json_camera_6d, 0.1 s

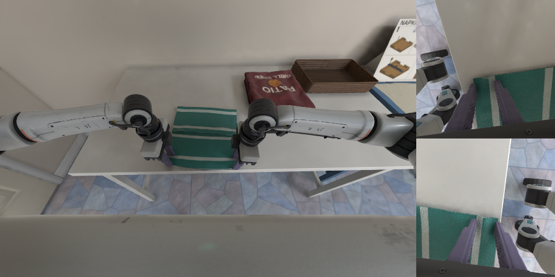R 107 90 538, -7 56 83, -5 83 -56, 34. L -150 79 545, 7 56 83, 5 -83 56, 34. Base. Head 0 56. Camera 1311, 0 -56 -83
{"right": {"position": [0.107, 0.090, 0.538], "rotation": [0.996, 0.078, 0.031, -0.047, 0.828, -0.559], "gripper": 0.034}, "left": {"position": [-0.150, 0.079, 0.545], "rotation": [-0.997, -0.003, 0.083, 0.049, -0.829, 0.557], "gripper": 0.034}, "base": [0.000, 0.000, 0.000], "head": [0.001, 0.975]}

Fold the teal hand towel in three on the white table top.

{"right": {"position": [0.107, 0.091, 0.540], "rotation": [0.996, 0.078, 0.031, -0.047, 0.828, -0.558], "gripper": 0.029}, "left": {"position": [-0.150, 0.081, 0.548], "rotation": [-0.997, -0.002, 0.083, 0.048, -0.826, 0.561], "gripper": 0.029}, "base": [0.000, 0.000, 0.000], "head": [0.001, 0.975]}
